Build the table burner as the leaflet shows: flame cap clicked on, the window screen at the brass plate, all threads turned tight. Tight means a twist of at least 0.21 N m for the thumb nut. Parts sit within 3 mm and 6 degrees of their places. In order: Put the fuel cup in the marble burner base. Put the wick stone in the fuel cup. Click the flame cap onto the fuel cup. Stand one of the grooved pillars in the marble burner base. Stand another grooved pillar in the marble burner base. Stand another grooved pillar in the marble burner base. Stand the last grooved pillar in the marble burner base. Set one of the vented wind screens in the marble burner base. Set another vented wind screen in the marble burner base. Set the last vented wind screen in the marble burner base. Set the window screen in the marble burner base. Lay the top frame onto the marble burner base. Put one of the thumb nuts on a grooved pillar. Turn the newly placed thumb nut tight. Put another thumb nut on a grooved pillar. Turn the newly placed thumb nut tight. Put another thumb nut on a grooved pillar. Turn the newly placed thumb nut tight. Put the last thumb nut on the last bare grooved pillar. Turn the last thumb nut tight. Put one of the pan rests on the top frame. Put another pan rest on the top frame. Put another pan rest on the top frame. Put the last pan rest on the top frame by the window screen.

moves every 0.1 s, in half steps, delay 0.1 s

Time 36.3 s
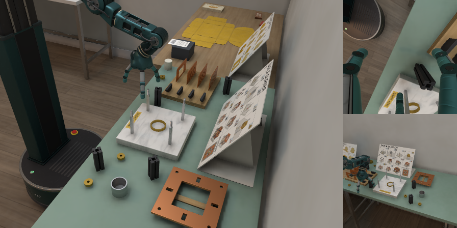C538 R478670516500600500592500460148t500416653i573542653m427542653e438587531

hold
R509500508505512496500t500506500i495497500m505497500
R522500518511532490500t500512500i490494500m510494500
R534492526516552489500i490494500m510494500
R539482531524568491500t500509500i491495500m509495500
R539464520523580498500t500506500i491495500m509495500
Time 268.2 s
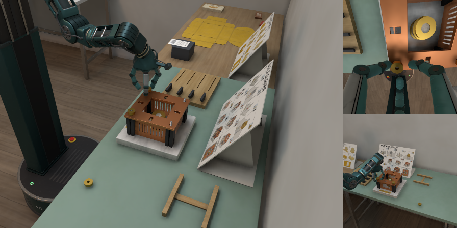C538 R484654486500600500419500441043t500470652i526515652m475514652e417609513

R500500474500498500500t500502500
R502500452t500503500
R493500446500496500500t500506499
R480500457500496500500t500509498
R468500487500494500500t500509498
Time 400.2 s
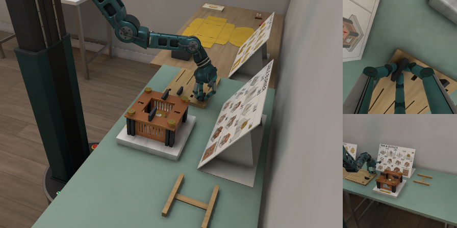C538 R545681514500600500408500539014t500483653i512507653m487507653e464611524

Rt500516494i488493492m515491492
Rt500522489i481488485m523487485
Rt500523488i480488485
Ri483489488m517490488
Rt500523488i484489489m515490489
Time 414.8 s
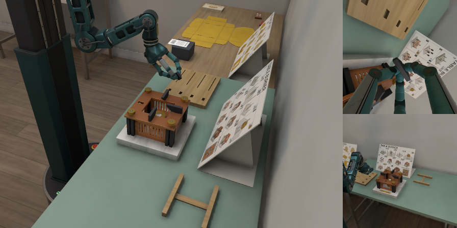C538 R513652507567567467563426476004t500494651i515509652m495503651e424625526

R486462470544578478500
R483462466544578482500
R479466461544580485500
R474472455545580488500
R467482451544580494500
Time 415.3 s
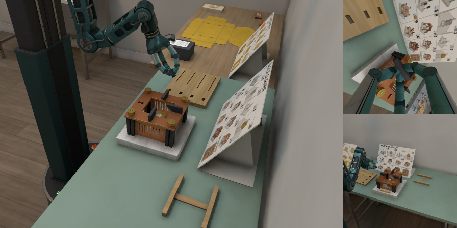C538 R507641497546575451502445417004t500494651i515509652m495503651e427624524

R462490448542582498500
R457500445542584500500
R455506444541584502500
R454510441541582502500
R456512442541582502500
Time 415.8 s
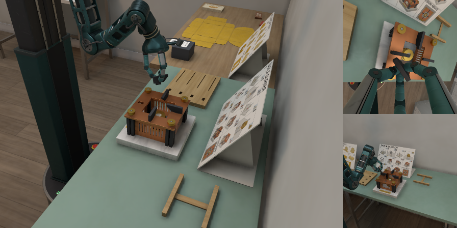C538 R496641482511592463437478426004t500494651i515509652m495503651e432623519

R457516445539580501500
R458518450537576502500
R463520461529562502500
R475522473521544501500
R487528487512524500500
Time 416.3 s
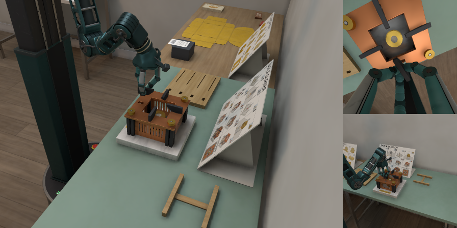C538 R485646470495600495403494476004t500494651i515509652m495503651e433622511

R497530498
R499520502
hold
hold
hold
R500500500498500499500
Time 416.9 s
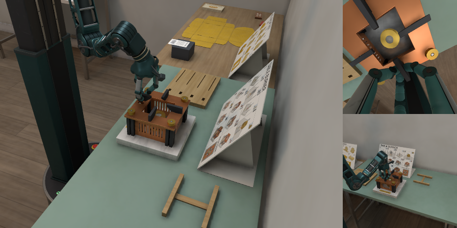C538 R483651469495600498402495482004t500494651i515509652m495503651e431623512

R502506501499500497500
R502510504500500496500
R501510503500500496500
R500510500
R501510498
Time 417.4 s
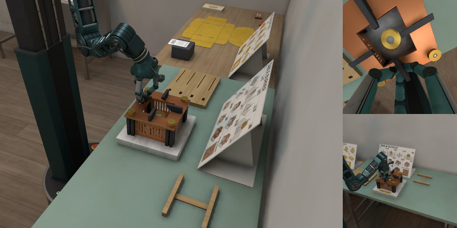C538 R484653470498600498402497482004t500494651i515509652m495503651e429623513

R500512500
R500508500
hold
R500500500
hold
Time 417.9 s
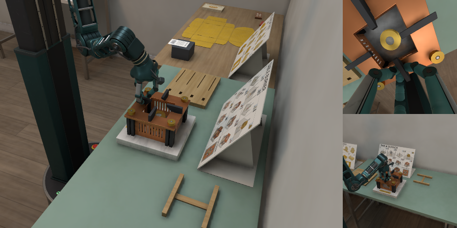C538 R484655470498600498402498482004t500494651i515509652m495503651e429623514

Rt500516490i478488486m521488484
Rt500508496i489494495m510494494
Rt500499500i500500501m501500500
Ri501500500m499500500
Rt500498500i501501500m499501500
Rt500499499i501501499m498501499
Rt500497499i502501499m497501499
Rt500489500i508505499m488507500
Rt500488501m487507501
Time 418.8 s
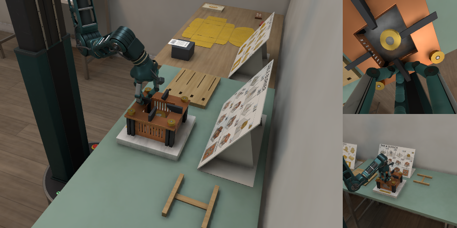C538 R484655470498600498402498482011t500489651i519511652m491505651e429623514

Ri505503500m491505501
Ri500500501m496502501
R500488500t500493500i504502501m494503501
R500470500t500488500i509505500m490506500
R500446500498500496500t500483500i513508500m486508500
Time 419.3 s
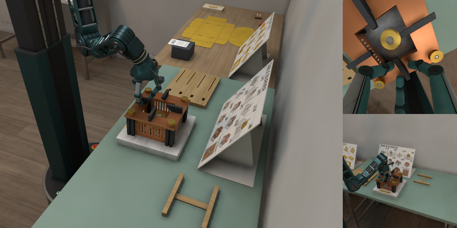C538 R484653470498600498402498482036t500476652i526515653m479512652e429623514

R500426500496502491500t500486500m488507500
R498410499497506486500t500492500i505503500
R497400501496508483500i501500500
R497404501496508483500i498499500
R499416502495506485500
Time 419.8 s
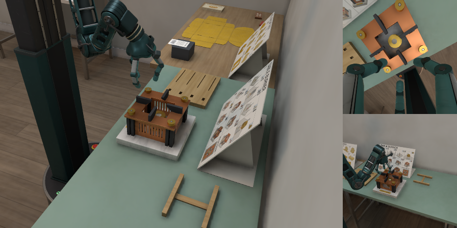C538 R484631470509599494401508487065t500460652i537521652m466520652e432622509

R500450500496502491500
R501492498500500496500
R500514500
hold
hold
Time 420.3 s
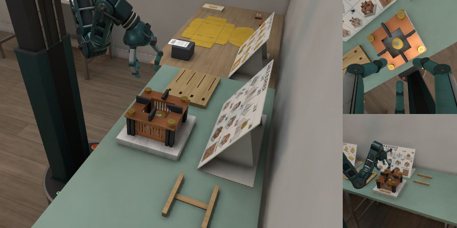C538 R484624470515599493402514488064t500460652i535520652m465520652e433621505

hold
hold
hold
hold
hold
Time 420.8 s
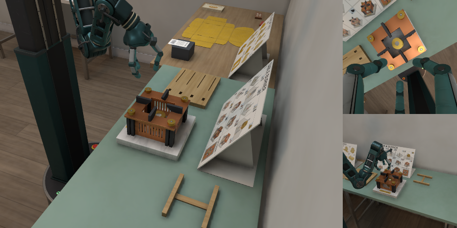C538 R484624470515599493402514488064t500460652i535520652m465520652e433621506

hold
hold
hold
hold
hold
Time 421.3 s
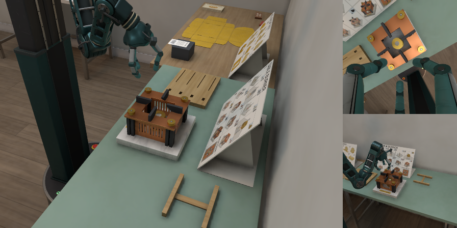C538 R484624470515599493402514488064t500460652i535520652m465520652e433621506

done
